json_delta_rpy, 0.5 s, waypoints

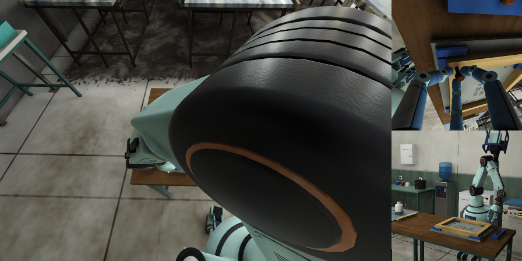R 212 340 73, 30 -18 -94, 90 -27 34, 17, tips 0 -16 146, 15 8 146, -15 8 147. Base. Camera 36 224 669, 47 11 -88, 22 -98 0

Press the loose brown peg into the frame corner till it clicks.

{"arm": {"position": {"x": 0.0, "y": 0.1, "z": -3.2}, "grip": 0.01, "index": {"index_x": -8.0, "index_y": 0.0, "index_z": -3.0}, "middle": {"middle_x": 9.0, "middle_y": -1.0, "middle_z": -3.0}}, "base": {"forward": -0.1, "left": 0.1, "turn_left": 0.0}}
